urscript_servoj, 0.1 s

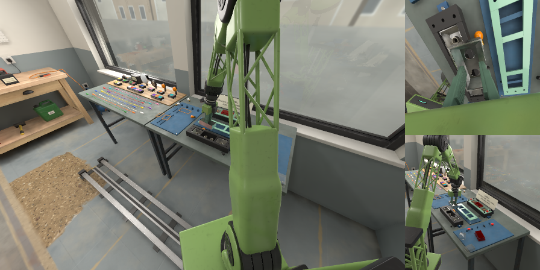R joints 8 28 117 10 39 -54, 710 -62 928, -3 12 -99, 62 -78 -11, 28. Torso joints 546. Base. Head -16 42. Camera 20 172 1474, 71 -20 -67, -28 -96 0
servoj([0.1362, 0.4807, 2.0437, 0.1802, 0.6737, -0.9463])
rq_move(187)
set_torso([0.546])
set_base([0.000, 0.000, 0.0000])
set_head([-0.2793, 0.7346])

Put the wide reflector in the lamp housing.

servoj([0.1342, 0.4484, 2.1562, 0.2025, 0.5920, -1.0258])
rq_move(178)
set_base([0.000, 0.000, -0.0001])
